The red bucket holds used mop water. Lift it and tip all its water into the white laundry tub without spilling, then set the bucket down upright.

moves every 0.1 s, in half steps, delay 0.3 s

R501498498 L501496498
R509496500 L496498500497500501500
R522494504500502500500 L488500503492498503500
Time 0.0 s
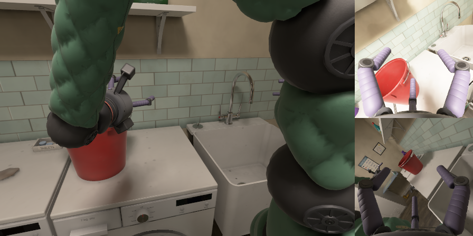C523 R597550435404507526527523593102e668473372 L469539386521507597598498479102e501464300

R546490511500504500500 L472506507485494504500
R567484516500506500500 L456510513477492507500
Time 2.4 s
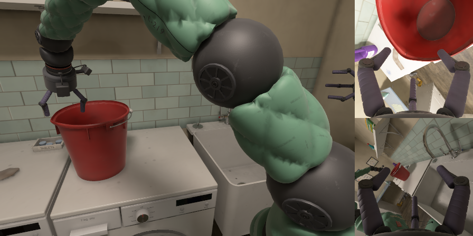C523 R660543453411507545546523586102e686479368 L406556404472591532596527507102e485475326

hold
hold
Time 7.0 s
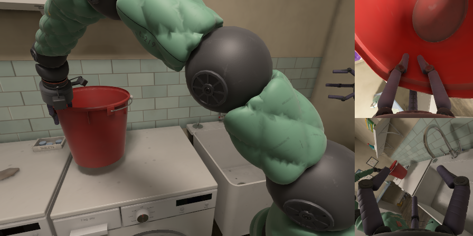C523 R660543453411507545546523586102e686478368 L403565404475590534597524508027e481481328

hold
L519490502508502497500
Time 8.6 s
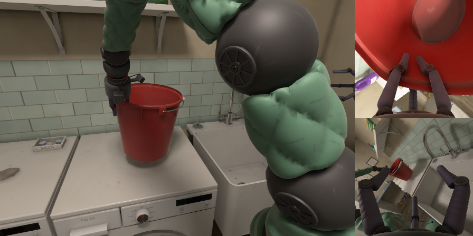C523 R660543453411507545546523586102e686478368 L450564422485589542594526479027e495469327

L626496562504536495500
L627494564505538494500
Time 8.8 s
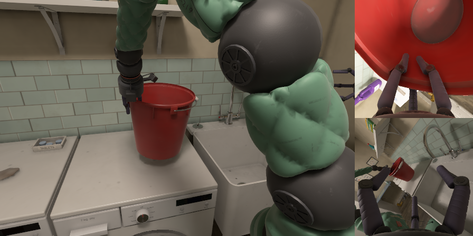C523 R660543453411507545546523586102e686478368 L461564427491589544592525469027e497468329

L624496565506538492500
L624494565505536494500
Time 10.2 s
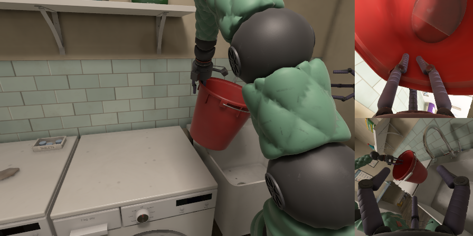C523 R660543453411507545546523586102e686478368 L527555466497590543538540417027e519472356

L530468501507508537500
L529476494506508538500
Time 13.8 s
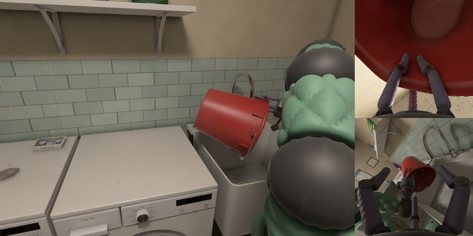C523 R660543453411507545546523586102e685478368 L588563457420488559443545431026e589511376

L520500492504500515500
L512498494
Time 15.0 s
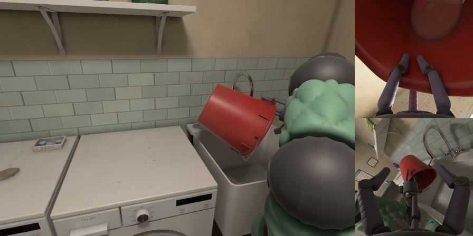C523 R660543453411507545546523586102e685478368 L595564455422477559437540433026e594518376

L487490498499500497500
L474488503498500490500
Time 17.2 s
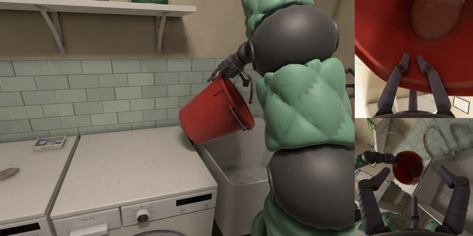C523 R660543453411507545546523586102e686478368 L539546468450571549499557418026e541472361

L464520492493490455500
L461528484493488455500
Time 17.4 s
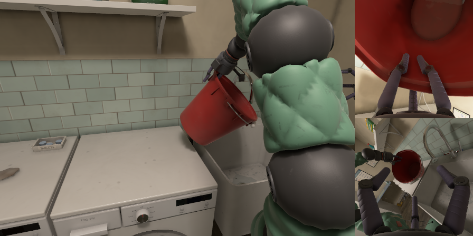C523 R660543453411507545546523586102e686478368 L535546468460579547508554416026e536471360

L454534476495486455500
L444542469496484458500
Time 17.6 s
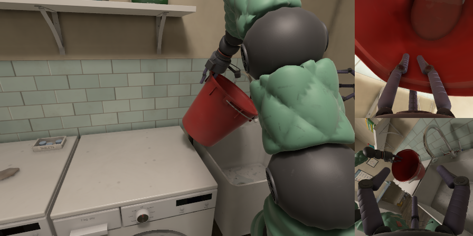C523 R660543453411507545546523586102e686478368 L532548468470585543517550415026e532471359

L430548460496480458500
L414550453497478461500
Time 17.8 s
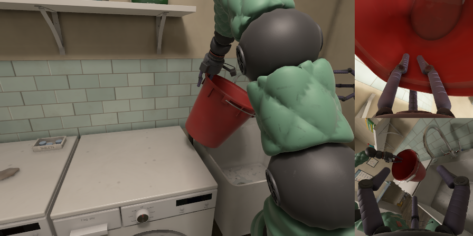C523 R660543453411507545546523586102e686478368 L529551467481589541526545414026e528471359

L400544446498474466500
L389536441499474473500
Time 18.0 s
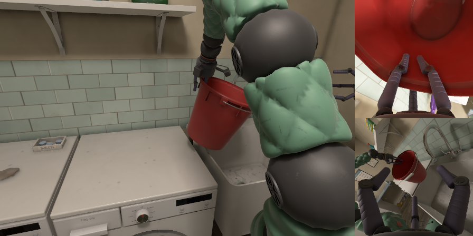C523 R660543453411507545546523586102e686478368 L524555465490592539536540415026e523472358

L382520440500472482500
L378510440500474487500
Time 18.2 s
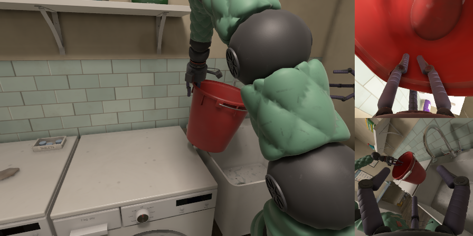C523 R660543453411507545546523586102e686478368 L517560461498593538546534418026e517473356

L377500442502474492500
L375496441501476494500
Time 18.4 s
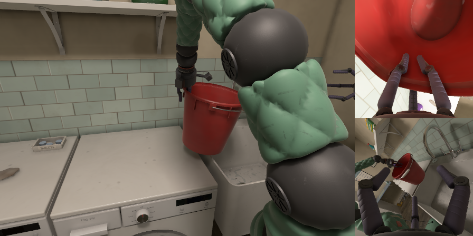C523 R660543453411507545546523586102e686478368 L507563456502593538554531422026e512473353

L374492443501476498500
L374490443499476497500
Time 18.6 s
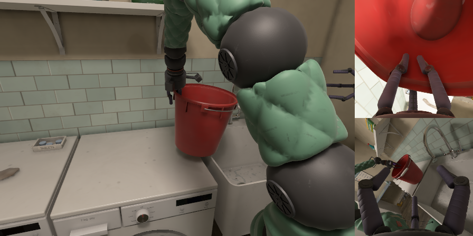C523 R660543453411507545546523586102e686478368 L496564451501593538561529427026e508473349

L374490444502474496500
L374490443502476496500
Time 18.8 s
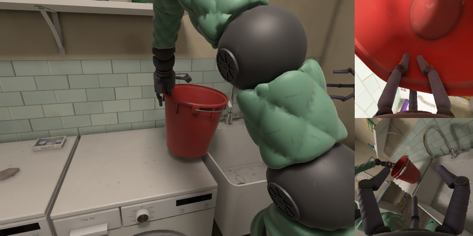C523 R660543453411507545546523586102e686478368 L486565446499592538567529431026e504472345

L374492443502476496500
L374492443501476498500
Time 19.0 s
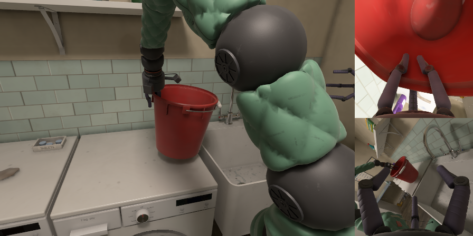C523 R660543453411507545546523586102e686478368 L475564442496593538571529436026e501472342

L376494444502474496500
L376494444501474498500
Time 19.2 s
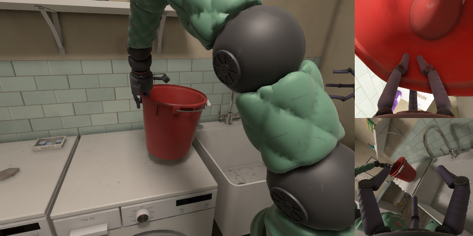C523 R660543453411507545546523586102e686478368 L464564437494592538576529442026e498473339

L376494444503474499500
L374496443503474499500
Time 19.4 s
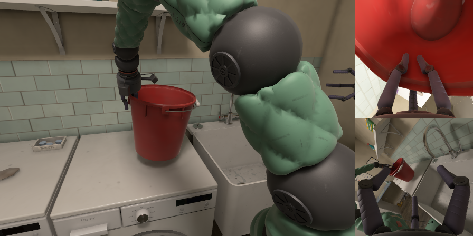C523 R660543453411507545546523586102e686478368 L456564434492592537579529446026e495474337

L378500440504472497500
L379502438504468497500
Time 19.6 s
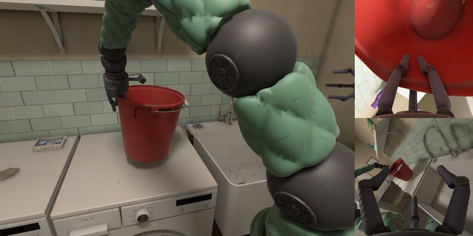C523 R660543453411507545546523586102e686478368 L442563428488592536584529454026e492475336

L387506435504462497500
L397510433504458497500
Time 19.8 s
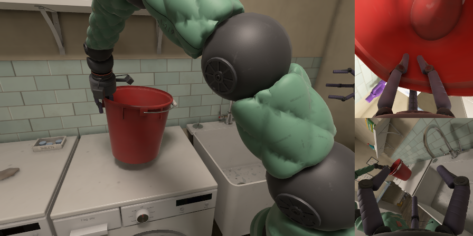C523 R660543453411507545546523586102e686478368 L431564423485592535587529461026e489477335

L411516436502456496500
L423526439501456498500
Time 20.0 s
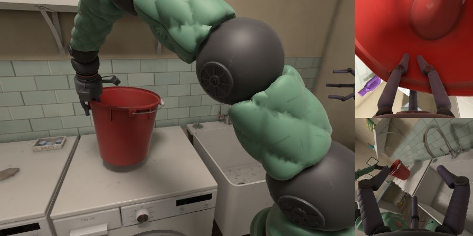C523 R660543453411507545546523586102e686478368 L420564418482592534591529470026e486479334

L437542450503462499500
L452554462504470497500
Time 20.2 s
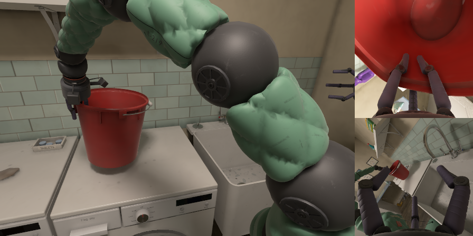C523 R660543453411507545546523586102e686478368 L411566412478592532594529482026e483481333

L472556476504482497500
L486550487504492497500
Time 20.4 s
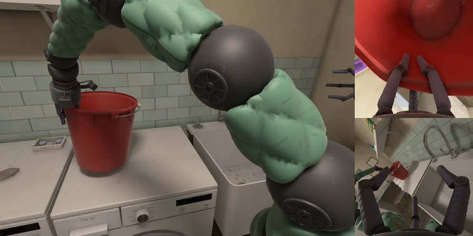C523 R660543453411507545546523586102e686478368 L406568408474592529595529492026e481483333

L495538496
L500530496
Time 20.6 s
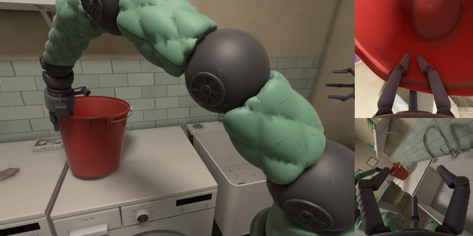C523 R660543453411507545546523586102e686478368 L400574404471592526596529503026e479486333

L503522499
hold
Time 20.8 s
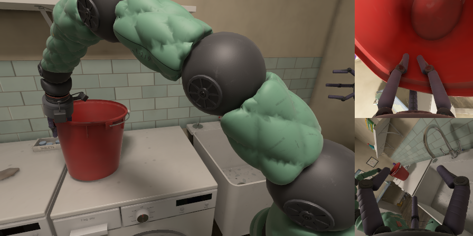C523 R660543453411507545546523586102e686478368 L399578403472592527596528506026e477489333

L503508499496500505500
hold
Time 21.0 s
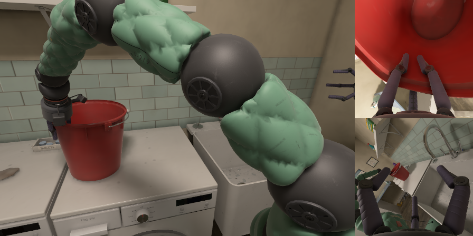C523 R660543452411507545546523586102e686478368 L398580403473592528596526507026e476490333

hold
L504498497
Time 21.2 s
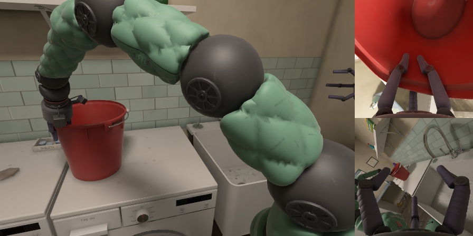C523 R660543453411507545546523586102e686478368 L399581403473592528596526507026e476491333

L504496497495500502540
L504494497495500502540
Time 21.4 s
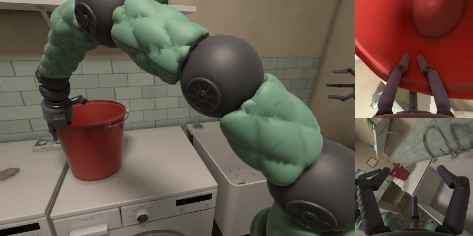C523 R660543453411507545546523586102e686478368 L398581403473592528596526507026e476491333

L501496498495502502540
L502496496496502503540
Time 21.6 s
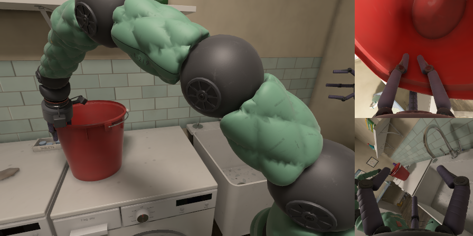C523 R660543453411507545546523586102e686478368 L398581403473592528596526507026e476491333

L501496498497502501539
hold
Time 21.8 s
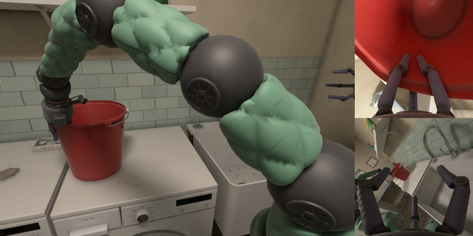C523 R660543453411507545546523586102e686478368 L399581403473592527596526507026e476491334

hold
hold
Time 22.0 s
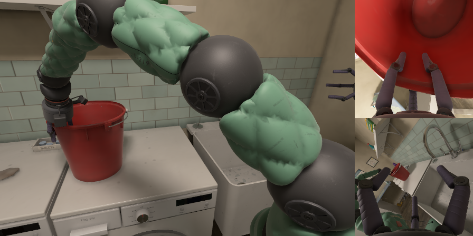C523 R660543453411507545546523586102e686478368 L399581403473593526596527506050e476491334

L501494498500500500533
L502484501
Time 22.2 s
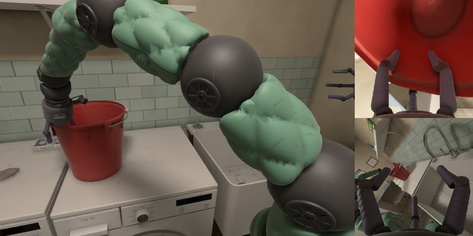C523 R660543453411507545546523586102e686478368 L399581403473593526596526506068e476491334

L505466503
L506438505
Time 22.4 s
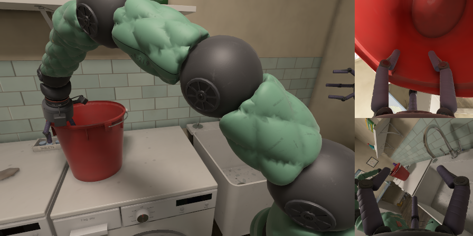C523 R660543453411507545546523586102e686478368 L399581403473593526596526506069e476491334

L510414502
L515394496
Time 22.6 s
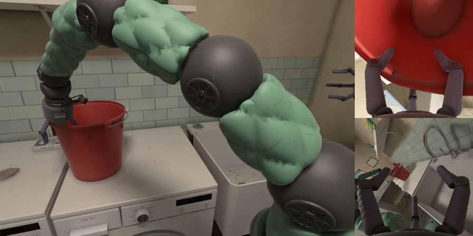C523 R660543453411507545546523586102e686478368 L399580403473593526596526506100e476491334

L522386486
L535384472
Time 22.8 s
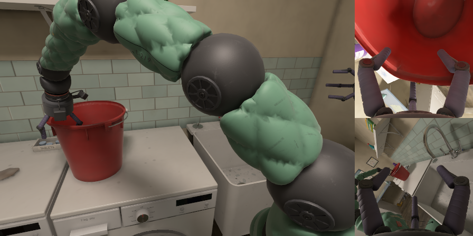C523 R660543453411507545546523586102e686478368 L399576404473593526596526506102e477489334

L550392460500500500500
L569412444
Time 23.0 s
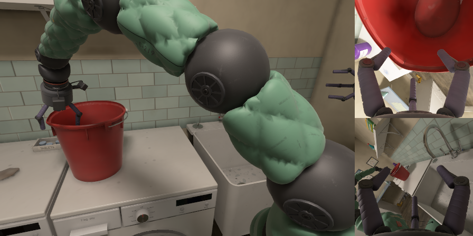C523 R660543453411507545546523586102e686478368 L400568404473593526596526506102e479486332

L582430435
L593450429
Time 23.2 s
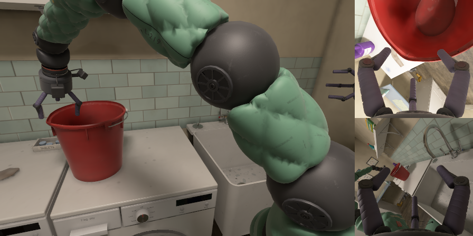C523 R660543453411507545546523586102e686478368 L402558403473593526596527506102e482481330

L597466426
L595480430
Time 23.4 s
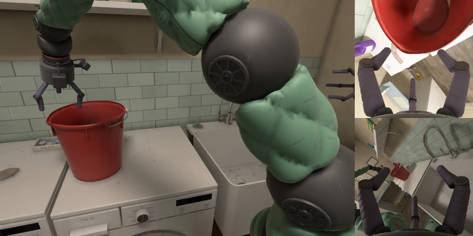C523 R660543453411507545546523586102e686478368 L409548397472593526596527506102e487474324

L587488437
L570494451
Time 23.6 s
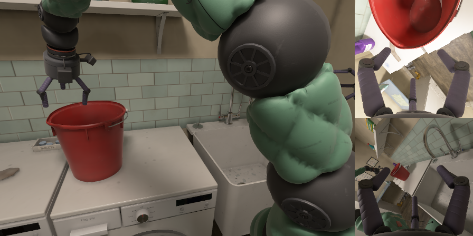C523 R660543453411507545546523586102e686478368 L417544391472592526596527506102e494467318

L550496464
L527498480
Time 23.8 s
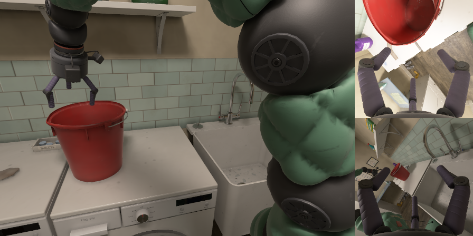C523 R660543453411507545546523586102e686478368 L426542385472592526596527506102e500463311

L511498490
hold
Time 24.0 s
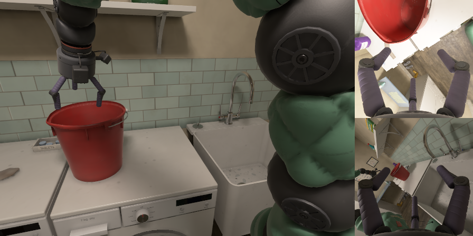C523 R660543453411507545546523586102e686478368 L432542381472592526596527506102e505460305

hold
hold
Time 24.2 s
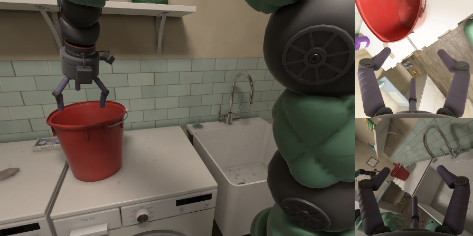C523 R660543453411507545546523586102e686478368 L434542380472593526596527506102e507459303

hold
hold
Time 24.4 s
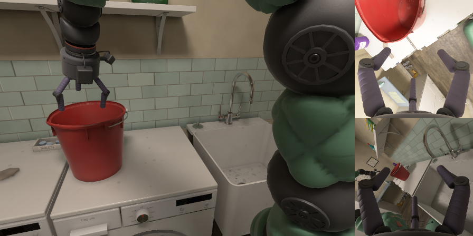C523 R660543453411507545546523586102e686479368 L434542380473593526596527506102e508458303

hold
hold
